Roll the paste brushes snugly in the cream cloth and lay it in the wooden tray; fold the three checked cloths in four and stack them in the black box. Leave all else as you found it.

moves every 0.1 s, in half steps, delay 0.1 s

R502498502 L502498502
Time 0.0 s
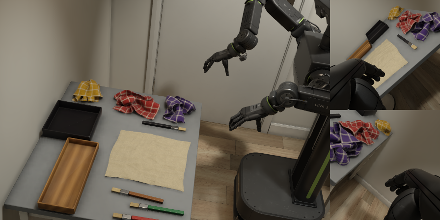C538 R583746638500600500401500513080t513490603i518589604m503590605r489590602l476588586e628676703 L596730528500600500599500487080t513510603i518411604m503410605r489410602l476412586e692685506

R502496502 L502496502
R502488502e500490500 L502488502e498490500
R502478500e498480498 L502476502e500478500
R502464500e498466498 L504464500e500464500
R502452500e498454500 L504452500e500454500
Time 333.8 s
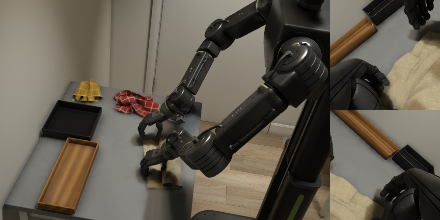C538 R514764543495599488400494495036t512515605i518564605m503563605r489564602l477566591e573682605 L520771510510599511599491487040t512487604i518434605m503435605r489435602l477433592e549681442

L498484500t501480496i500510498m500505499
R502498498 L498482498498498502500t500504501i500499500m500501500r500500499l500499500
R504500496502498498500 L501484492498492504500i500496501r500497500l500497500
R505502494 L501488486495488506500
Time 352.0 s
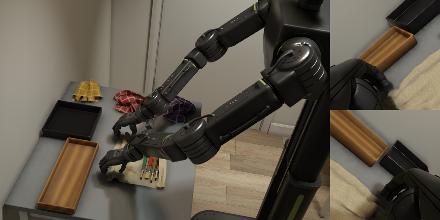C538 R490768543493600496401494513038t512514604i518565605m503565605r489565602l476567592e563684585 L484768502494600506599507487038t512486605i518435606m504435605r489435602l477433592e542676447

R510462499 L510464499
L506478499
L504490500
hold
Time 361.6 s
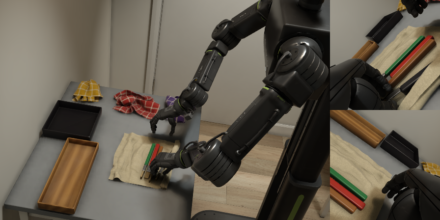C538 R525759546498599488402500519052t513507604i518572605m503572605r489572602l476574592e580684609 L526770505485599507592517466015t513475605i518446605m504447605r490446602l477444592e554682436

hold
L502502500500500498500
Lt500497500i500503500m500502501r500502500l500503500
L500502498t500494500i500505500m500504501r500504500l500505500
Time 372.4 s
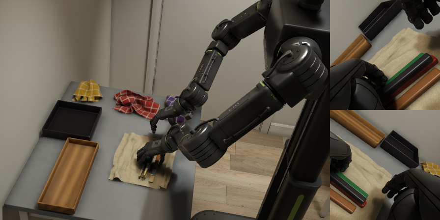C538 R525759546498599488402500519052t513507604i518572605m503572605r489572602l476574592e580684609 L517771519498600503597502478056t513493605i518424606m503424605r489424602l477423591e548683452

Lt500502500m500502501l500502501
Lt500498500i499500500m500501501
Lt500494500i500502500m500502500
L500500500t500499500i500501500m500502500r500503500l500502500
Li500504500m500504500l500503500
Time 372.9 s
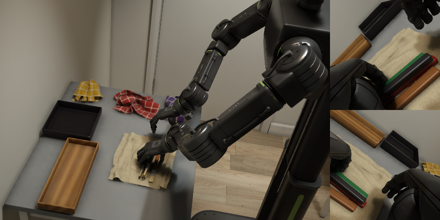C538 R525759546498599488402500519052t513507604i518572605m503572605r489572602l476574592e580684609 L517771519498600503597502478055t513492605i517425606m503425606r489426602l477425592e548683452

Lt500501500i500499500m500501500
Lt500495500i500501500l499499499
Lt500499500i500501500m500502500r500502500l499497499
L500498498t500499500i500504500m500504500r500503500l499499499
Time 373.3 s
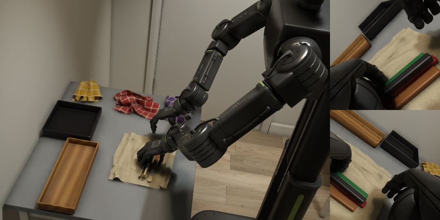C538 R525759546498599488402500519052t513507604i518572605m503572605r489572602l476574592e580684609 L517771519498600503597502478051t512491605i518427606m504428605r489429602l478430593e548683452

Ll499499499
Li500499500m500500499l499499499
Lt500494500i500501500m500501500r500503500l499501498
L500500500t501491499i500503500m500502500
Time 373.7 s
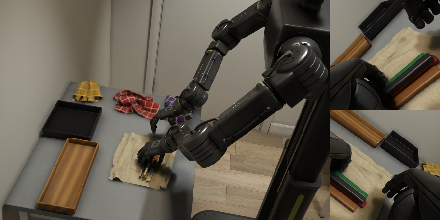C538 R525759546498599488402500519052t513507604i518572605m503572605r489572602l476574592e580684609 L517771519498600503597502478046t512489605i518430606m504431605r489432602l478432593e548683452

Lt500501500m500504501r500500501l499497498
Lt500500499i500501500m500501500l499500499
Lt500495499i500501499r500501500l500503500
Lt500489498i500503499m500501499
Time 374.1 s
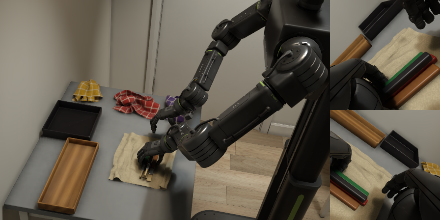C538 R525759546498599488402500519052t513507604i518572605m503572605r489572602l476574592e580684609 L516771519498600503597503478043t513488605i518431606m504432606r489432603l477431592e548683452

Lt500490499m500502499
Li500504500m500503499r500502500
Li500505500
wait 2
Lm500503500
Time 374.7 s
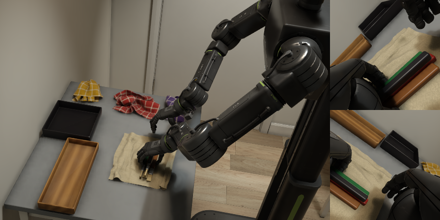C538 R525759546498599488402500519052t513507604i518572605m503572605r489572602l476574592e580684609 L516771519498600503597502478041t513486604i518432605m503432605r489432602l477435592e548683452

Li500504500
hold
hold
hold
hold
hold
hold
hold
hold
hold
hold
hold
Lt499492499
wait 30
L500498500t500493499m500503499
Lt500492499
hold
hold
hold
hold
hold
hold
hold
hold
hold
hold
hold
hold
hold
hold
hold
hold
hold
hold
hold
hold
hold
Lr501502499
hold
hold
hold
Lr500501500
hold
hold
hold
hold
hold
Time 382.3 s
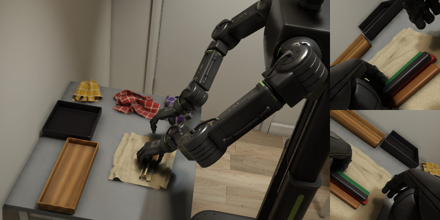C538 R525759546498599488402500519052t513507604i518572605m503572605r489572602l476574592e580684609 L516771519498600503597502478041t513486604i518432605m503432605r489432602l477435592e548683452

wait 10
Lr499501500
hold
Lm501503500
hold
hold
Lm500503499
hold
Lt500493499
Lt500492499
hold
Lr501502500
hold
hold
hold
hold
hold
hold
Lt501491499
hold
hold
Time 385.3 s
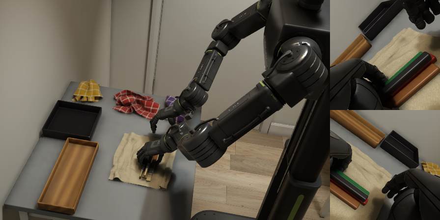C538 R525759546498599488402500519052t513507604i518572605m503572605r489572602l476574592e580684609 L516771519498600503597502478041t513486604i518432605m504432605r490432602l477435592e548683452

Lt500492499r500501500
hold
hold
hold
Lt499492499
hold
hold
hold
hold
hold
hold
hold
hold
hold
hold
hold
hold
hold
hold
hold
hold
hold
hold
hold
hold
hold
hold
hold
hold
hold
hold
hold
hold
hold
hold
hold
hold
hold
Lt500492499
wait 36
Lr499501500
hold
hold
hold
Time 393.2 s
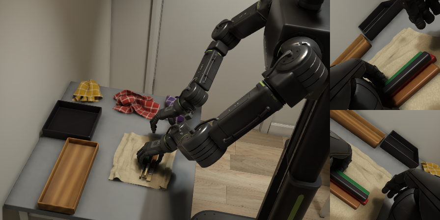C538 R525759546498599488402500519052t513507604i518572605m503572605r489572602l476574592e580684609 L516771519498600503597502478041t513486604i518432605m504432605r489432602l477435592e548683452

hold
Lr501502500
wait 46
L504498498t500489499i500505500m500504500
Rt500501500i500499500m500499500r500499500l500498500 L508496499t500488498
R504498500 L512496497i500506499m500505499l500501500
R506498503t500502500i500498500m500498500r500498500l500498500 L514496497500498500500
R509498507t500506500i500497500m500499500 L514498497
R513498511t500503500m500498500r500498500l500498500 L514498497t500488498i500506500
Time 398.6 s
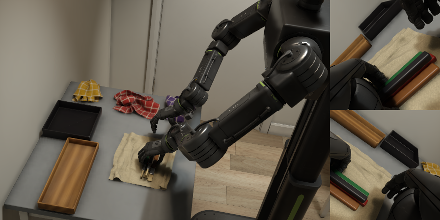C538 R525759546498599488402500519050t513508604i518571605m503571605r489571602l477572592e580684609 L517771519498600503597502478040t513485605i518432605m504432605r489432602l477435592e548683451

R515496514t500504500i500498500m500499500 L516500498500498500500
R517496516t500508500i500495500m500497500r500498500l500498500 L516498498
R517496516t500501500i500499500m500500501r500498500 L516498498
R517498514t500504500i500497500m500498500r500497500l500498500 L512498499500498500500
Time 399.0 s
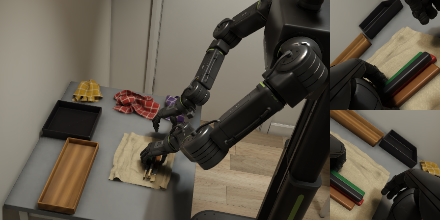C538 R527759548498599488402500519041t513514604i518567605m503569605r489569602l477570592e582684611 L520771518498600502598502479040t513486605i518432605m504433605r489433602l477436592e549684451

R513498511t500497500i500500501m500498500 L510498499
R511498509 L508500499500498500500
hold
Ri500500499m500499500 Lt500492499i500504500m500503500
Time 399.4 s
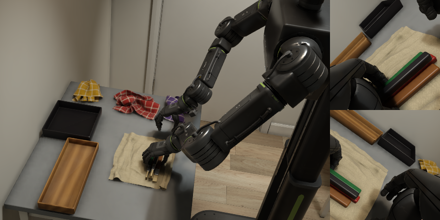C538 R529758550498599488402500519039t513514604i518566606m504566605r489566602l477568592e583683613 L521771518498600502598502480040t513486605i518432605m504433605r489433602l477436592e550684450

Lt500489498i500505499m500504499
L502500500t500491499i500504500m500503500
Lt500497500i500502500m500501500r500501500
Lt500501500i500499500m500499500r500499500l500499500
Lt500501500i500499500r500498500l500498500
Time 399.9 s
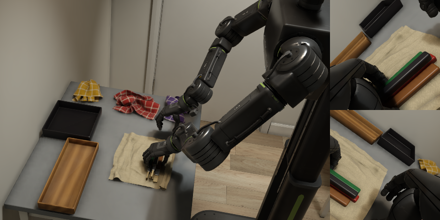C538 R530758550498599488402500519040t513513604i518566605m504566605r489566602l476568592e584683614 L522771518498600502598502480043t513487605i518431605m504432605r489432602l477436592e550684450

Lt500501500i500498500m500498500r500498500l500497500
Lt500501500l500498500
Lt500502500i500498500m500498500r500498500l500498500
Lt500503500i500499500m500499500l500498500
Lt500504500r500498500l500494500
Lt500504500m500499500l500495500
Rt500502500i500498500m500498500r500498500l500498500 L502498498i500499500r500499500l500498500
Rt500505500m500499500 L502490498r500499500l500499500
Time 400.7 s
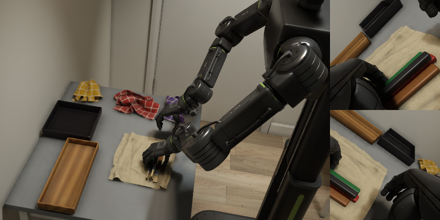C538 R530758550498599488402500519040t513513604i518566605m504566605r489566602l476568592e583683614 L522771518498600502598502480050t513492605i518429605m504429605r489429602l477427592e550684450

Rt500502500m500498500r500498500 L502478498t500501500m500499500r500499500l500498500e489488493
Rt500502500r500498500l500498500 L500464496e483482486
Rt500506499i500497500m500497499r500497500l500497500 L500454496t500501500i500499500r500499500
Rt500502500m500497500 L501452494
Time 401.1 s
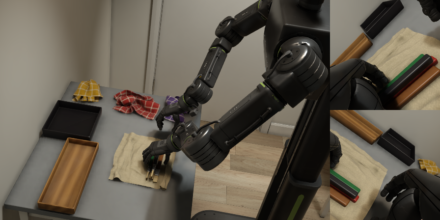C538 R530758550498599488402500519035t513516604i518564605m504564605r489564602l476566592e583683614 L522769518498600502598502480052t513493605i518428605m504428605r489428602l477425592e549683449

Rt500503500i500499500m500499500r500497500l501497500 L501456492t500498500i500502500m500502500r500502500l500502500
R505500494502500498500t500500501i500499501m500499501 L503466486502500498500t500496500m500501500r500503500l500505500
R507502491i500500501r500497500l500497500 L506478479504500498500t500499500i500501500m500502500r500502500l500501500
R510504483502500496500t500505499i500497500m500498500 L509486469506500497500t500496500i500504500m500504500r500504500l500503500
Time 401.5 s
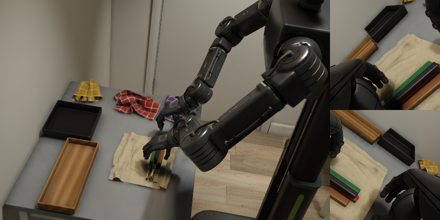C538 R530758550498599488402500519029t513519604i518562605m504561605r489560602l477562592e583683614 L521762517498600503598502480050t513492605i518429605m504429605r489429602l477428592e547680445

R514506477502502496500t500504500i500495500m500495500r500497500l500497500 L512490459506500497500i500502500m500501500r500505500l500504500
R517506474505502494500t500503499i500497499m500498499 L515492455508500497500t500499500m500502500r500502500l500501500
R517508472t500506499i500496499m500498499r500497500l500497500e488510475 L516494457508500497500t500496500i500505500m500505500r500505500l499503500e507482454
R515508471502502496500t500499500i500499500 L516498461506500497500r500505500l499503500
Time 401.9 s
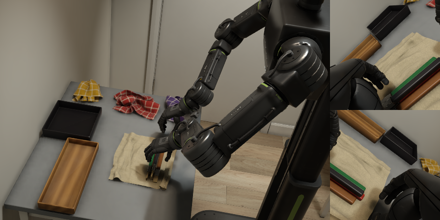C538 R531759547500599489402502519022t513523604i518558605m504558605r489557602l477559592e583685611 L523760512500600506598501480045t513489605i518432606m504431605r489433602l477432592e548678439

R513508475t500502500i500498500m500498500r500498500l500498500 L515500467502500496500t500494500i500505500m500505500r500505500l500506500
R510508477500500498500t499498501i500500501m500499501 L515504471501500494500i500506500m500505500r500505500
R510508477500500498500t500502500i500497500m500496500r500498500l500498500 L515504475499500494500t499496500i500506500m500505500r500506500l500504500
R510508477t500501500i500499500m499500500 L514508477t499495500i500506500m500505500r500506500l500504500
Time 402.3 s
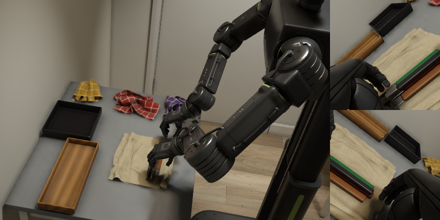C538 R533761543502600491402503520019t513525604i518556605m504556605r489555602l477556592e582686608 L525760506502600509598500480033t513484605i518438606m504438605r489439602l477436592e549676433

R508508477500500498500t500507499i500496499m500499500r500498500l500498500 L514508479498500496500t500495500i500506500m500505500r500506500l500504500
R508508477t499500500i500499500m500499500 L516512483498500496500t500494500i500506500m500505500r500505500l500504500
R506508479t500502500i500498500 L516512485498500496500t500494500m500505500l500505500
R506506484t500499500m500498500 L511510491t500497500i500501500m500502500l500505500
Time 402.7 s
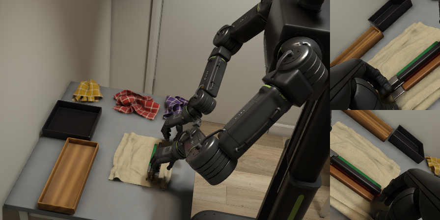C538 R535762540503600491402504520013t513528604i518553605m503555605r489552602l477554592e581688605 L527761503505600508598497480020t513478605i518446606m504444605r489446602l477441592e550676431

Rt500501500m500499500 L507506495500500498500t500495498i500504499m500502499
Rt501505499i500497500m500499500 L504502498t500498500i500501500m500502500
Rt500499500i501500500 Lt500499500
Rt500503499i500498499m500498499
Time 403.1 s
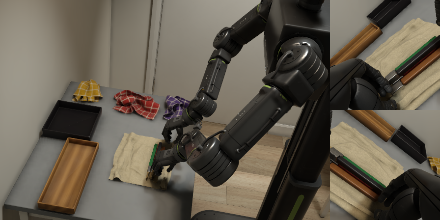C538 R535763538503600491402505520011t513529604i517551605m503553605r489552602l477554592e582689603 L529763501506600508598495480011t513473604i518449605m504448605r489448602l477446592e551676430

Rt500497501i500501500m500499500
R502500500t500499501i500500501m500498501r500499500l500499500 Li500501500r500501500l500501500
R500506500498500496500t500501500i500500501m500501500 L500506502498500498500t500499500m499501500
R498512502499498494500t500501500m500499500r500498500l500498500 L500512502499498494500t500498500i500502500m499502500r500502500l500502500
R496518502497498492500t500502499i500498499r500498500 L500518504499498492500t500496499i500503499
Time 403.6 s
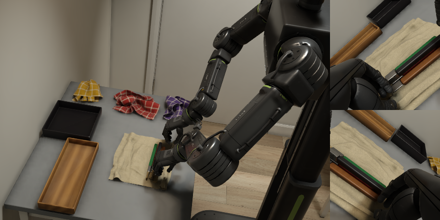C538 R535763538503600491402505520010t513528604i518551606m503551605r489552602l477553592e581689603 L529763501507599508598495480011t513473605i518449606m504449605r489449602l477447592e551676431

R496520502497498492500t500506498i500496498m500497499r500497500l500497500 L500520504499498492500t500498500i500502500m500502500r500503500l500503500
R496520502499498492500t500501501i500498500m500497500r500498500 L502520504499498492500t500498499i500502499r500502500
R496520502499498492500t500501500i500499500m499500500 L502520504499498492500t501494498i500504499m501502499
R498518502t500504499i500497500m500499500 L502518502t500499500i500501500m500501500
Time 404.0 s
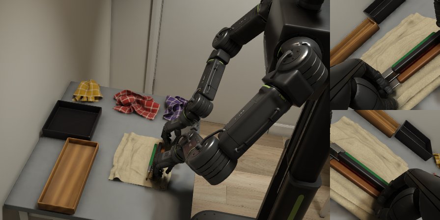C538 R534766538508599489402510519003t513532603i518548604m503549605r489549602l476550592e581689602 L529766502511599507598490481006t513470604i518452605m503451605r489451602l477450592e550677433

R500516500t500499500i500501500m500500501 L502516500t500497499i500502499m500502499
R502514500500500500500t500503500i500499500m500499500 L502514500500500500500t500494498i499503499m500502499
R502514500t500497501i500501500m500501500 L502514500t499502501i500498501m500499500
R502514500500500502500t500503499i500497499m500499499 L502514500500500502500m500499501
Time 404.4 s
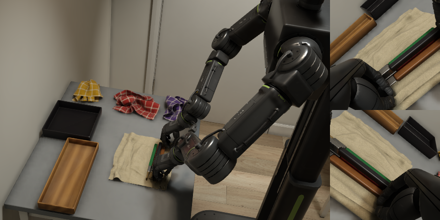C538 R534769538511599489402512518002t513533603i518547605m503549605r489548602l476550592e580689601 L529769502513599507598488482000t513466603i518455604m503453604r489452602l477450592e551678434

R502512500t500495501i500504501m500502500r500503500l500503500 L502512500t500507502i500495501m500496501r500497500l500497500
R504508500500500504500 L504510500500500504500m500495501e499504508
R506506501502500504500t500493501i500506501m500503500r500503500l500504500 L508510499500500504500m500493502
R508502499501500506500t500495500i500505500m500503500r500503500l501503500 L508506499502500504500t500503500i500497500m500490502r500497500l500497500
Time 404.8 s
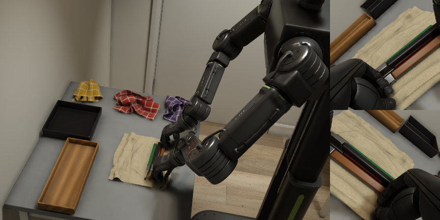C538 R534771538510599489402512518004t513532604i518548605m503550605r489550602l476551592e581690600 L529770502512599507598489482005t512470604i518451605m504454604r489450602l477449592e551679435

R510500499501500506500t500497500i500503500r500502500e502502500 L510502499501500506500m500494501r500498500l500498500
R512500499501500506500t500496500i500506500m500506501r500504500l500504500 L512500497501500506500t500505500i500495500m500492501r500496500l500496500
R512500499501500506500l500503500 L512500497501500506500t500503500i500498500m500495501r500498500l500498500
R512500499501500506500t500495500i500505500m500508501r500505500l500505500 L510500497501500506500t500505500i500495500m500492500r500495500l500495500
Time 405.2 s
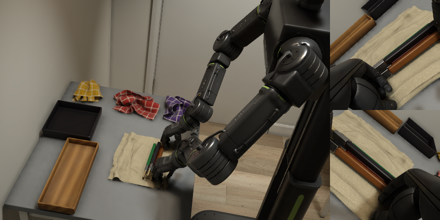C538 R535772538506599490402508518015t513526604i518554605m503553605r489554602l477555592e582691600 L530771502509599507598492482015t513474605i517447605m503445605r489446602l477445592e552680435

R510500499501500506500t500497500i500502500r500503500l500503500 L510500499501500506500t500502500i500498500m500494500r500498500l499497500
R510502499501500506500t500495500i500504500m500509501r500505500l500505500 L510500499501500506500t500505500i500494500m500491500r500494500l499494500
R510502499499500506500t500497500i500502500m500507501r500502500l500502500 L510500499501500506500t500503500i500497500m500495501r500497500l500497500
R510502499499500506500t500494500i500505500m501509501r500505500l500505500 L510500499t500506500i500494500m500493500r500494500l500495500
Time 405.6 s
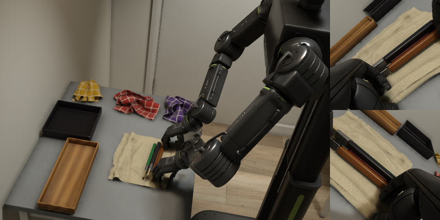C538 R536771538503600491402505518024t513522604i518558605m503559605r489558602l477560592e583691600 L531772502506600508598495482024t512478605i517443605m504439605r489443602l477441592e553681434

R510502499t500497500i500502500r500503500l500503500 L510500499500500504500t500503500i500498500m500496500r500498500l500498500
R510502499t500494500i500505500m500510500r500505500l500506500 L510500499t500506500i500495500m500493500r500495500l500495500
R510502499t500497500i500503500m500507500r500503500l500503500 L510500499500500502500t500503500i500497500m500497500r500497500l500497500
R510502499500500502500t500494500i500506500m500510500r500505500l500505500 L510500499502500502500t500506500i500494500m499494500r500494500l500494500
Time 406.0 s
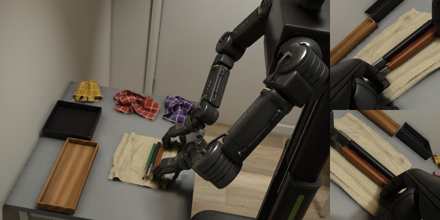C538 R538772537501600491402502518034t512517604i518562605m504565605r489563602l477565592e584692600 L532772502504600508598498482035t512483605i517438606m504433605r489437602l477436592e555682434

R510502499t500497500i500503500m500507501r500503500l500503500 L510500499t500503500i500497500m499497500r500497500l500497500
R510502497502500502500t500494500i500505500m500509501r500506500l500505500 L510500499t500506500i500494500m500494500r500494500l500496500
R510502497t500497500i500503500m499506501r500503500l500503500 L510500499500500502500t500503500i500497500m500497500r500497500
R508502497500500502500t500494500i500505500m499508500r500506500l500505499 L510500499t500506500i500494500m500494500r500494500l500496500
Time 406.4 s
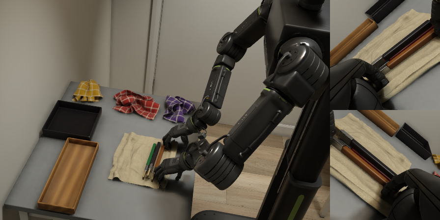C538 R539772537499600491402501518046t512511604i518568605m504573604r489568602l477570592e585692600 L534772501503600509598499482046t512488605i518433606m503428605r489432602l477430592e556682433

R508502499t500497500i500503500m499505501r500503500l500502500 L510500499500500502500t500504500i500497500m500497500r500497500l500497499
R510502499500500502500t500494500i500506500m500508500r500505500l500504499 L510500499500500502500t501506500i500495500r500495500l500496499
R510502499t500497500i500503500m500505501r500503500 L510500499l500496499
R510502499t500494500i500505500m500507500r500505500l500504498 L510500499500500502500t500506500i500495500m500498501r500495500l500495498
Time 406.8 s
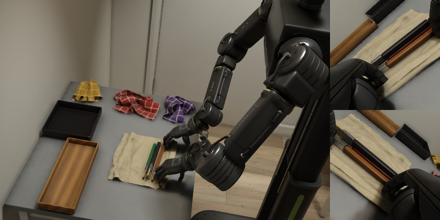C538 R540772537498600491402500518058t512505604i518574605m503579605r489574602l476576591e586693600 L535772501502600509598500482058t512495605i518426606m503422605r489426603l477425592e556683433

R510502499r500504500 L508500499t500504500
R508502499500500500500 L506500499502500502500m501498501
Rm500501501l500503499 Lm501499500
Rm500499501
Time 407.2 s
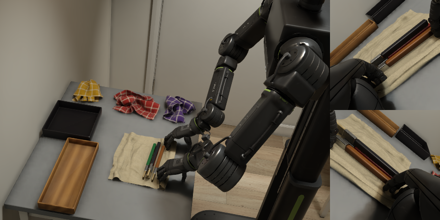C538 R542772536497600492402499518069t512500604i518578605m503585605r489579602l477577591e587693600 L536772501500600509598501482067t513500605i518422606m503420606r489421603l477423591e557683432

Rm500497501 L502500500500500500500
Rm500496501
Rm500495500 Lm500501500
R502500500t500503500i500498500m500497500r500498500l500498501 Lt500498500i500501500m500502500r500501500l499499500
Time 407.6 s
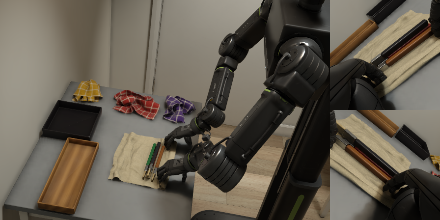C538 R542772536497600492402498518069t512499604i518578605m503585605r489579602l477580590e587693600 L536772501500600509598501482067t513501605i518421606m504420605r489421603l478423591e558683432

R500498502498500498500m500495500 L500498502500500498500t500497500m500501500r500504500l499501501
R498496502498500496500t500505500i500496500m500494500r500496500l500496501 L498494502t500492500i500503500m500502500r500505500
R498494502498500496500 L496492502498500496500t500497500i500503500m500505500r500503500
R498494502499500494500t500505500i500495500m500495500r500495500l500496501 L496492502498500496500t500497500i500501500m500502500r500503500l500502500
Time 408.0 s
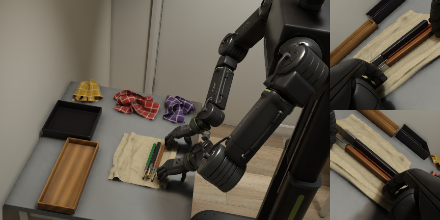C538 R542772537498600491402500518061t512503604i518575605m503579605r489576602l477576591e587693600 L536771501501600509598501482060t513495605i518424606m504421605r489425603l477424591e557683432

R500494502t500503500i500497500m500495500 L498494502498500496500m500502500r500501500
R502496500500500496500t500505500i500496500m500495500r500495500l500496501 L500496502498500496500t500496500i500504500m500505500r500504500l500504500
R504496500500500496500t500503500i500497500m500495500l500497500 L502498500498500496500i500504500
Rt500505500i500495500m500495500r500495500l500496500 Lt500496500m500505500r500505500l500505500
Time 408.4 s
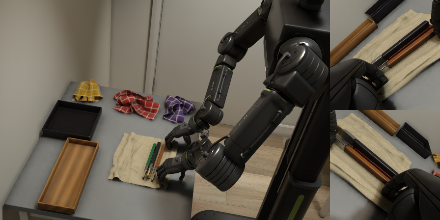C538 R542771537501600491402502518051t512508604i518571605m504573605r489571602l477572592e586692601 L536771501503600508598498482054t513493605i518426606m504426605r489428603l477428591e556682432

R504498498498500496500m500495500 L504498498500500496500t500496500i500504500m499505500r500504500l500503500
R506498499i500499500m500499500r500495500l500496500 L504498498500500496500t500496500i500504500m499505500r500505500l500505500
Rt501507500i500497500m500499500r500495500l500495500 Lt500496500i500504500m500505500r500504500l500503500
R506496501500500498500t500504500i500495500m500496500 L504496500498500498500t500496500i500504500m500505500r500505500l500505500
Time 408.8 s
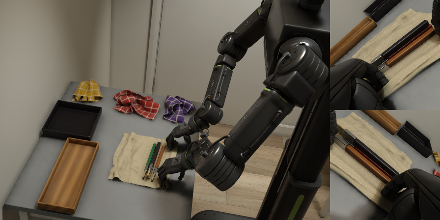C538 R542771536503600490402504518043t512512604i518567605m504569605r489566602l477568592e586692601 L536771501506600508598496482044t513488605i518431606m503433605r489434603l477433591e556682432

R506496501500500498500t500504500i500495500r500497500l500497500 L506496501498500498500t500496500i500505500m500505500r500504500
R506496499498500496500t500504500i500495500m500495500r500495500l500495500 L506494499t500496500i500505500m500505500r500506500l500505500
R506496499i500495500m500495500 L506494499500500496500t500496500i500506500m500505500
R508494499t500503500m500495500 L506494499t500495500i500506500
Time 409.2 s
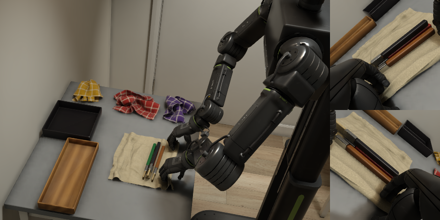C538 R543770536504599490402506518032t513518605i518561605m504564605r489560602l477562592e586692601 L537770501507600507598495482033t513484605i517437606m503439605r489440603l477438591e556681432

Rt500502500m500496500 Lt500496499i500503499r500504500l500504500
Rt500504499i500497499m499500500r500496500l500496500 Lt500498500i500502500r500500499l500501500
Rt500501500i499500500m500499500r501500500l501500500 Li500501500
Ri500501500m500499500r500501500l500501500 Lr500498500
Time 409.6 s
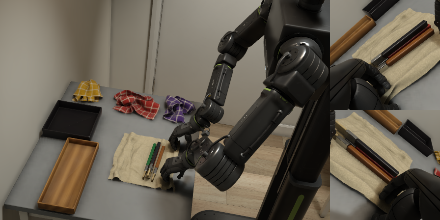C538 R543770536505599490402507518024t513521604i518557605m503560605r489557602l477558592e586692602 L537770501508599508598493482026t513480604i517441605m503441605r489443602l477441591e556681431

Rl500502500 Ll500499500
hold
R500500500t500497500i500503500m500502500r500503500l500503500 Lt500502500i500498500m500498500r500498500l500497500
R494500501500500498500e486494499 L500500502498500498500
R490500501500500496500t500497500m500502500l500503500 L498500502498500496500i500498500
R490502501t500498500i500501500m500502500r500502500 L500502502t500502500i500498500m500499500r500499500l500499500
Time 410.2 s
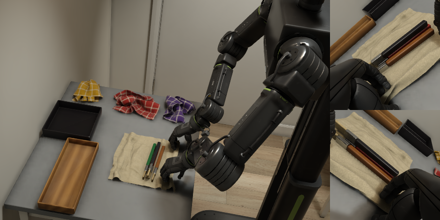C538 R543770536505599490402507518029t513519604i518560605m503560605r489561602l477562592e586692602 L537770501508599508598493482028t513481605i517440605m503440605r489440602l477438591e556681431

R496504502498500496500t500498500i500502500m500502500r500502500l500502500 L502502500498500496500t500502500i500498500m500498500r500498500l500498500e489496505
R502504500498500496500 L506504501498500496500
R506504501498500496500i500501500r500500499l501500500 L508504499m500499500r500499500l500499500
R510502499500500496500i500499500r500499500 L510504499500500496500
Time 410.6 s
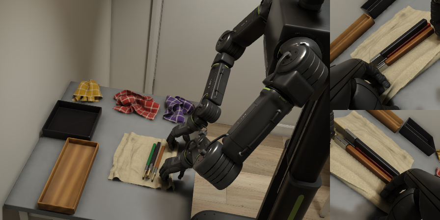C538 R542770536507599489402509518033t513516604i518563605m503562605r489563602l477564592e584691601 L537770501511599507598491482032t513483605i517438605m503438605r489438602l477436591e554680432

R514502499t500501500m500499500l500499500 L512502497t500499500i500501500m500501500r500501500l500501500
R518500498500500498500t500505500i500498500r500495500l500495500 L514500497500500498500
R518500498t500502500m500498500r500499500l500499500 L516500498r500502500l500502500
R518500498t500503500i500498500m500499500r500495500l500495500 L518500498t500499500i500501500m500501500
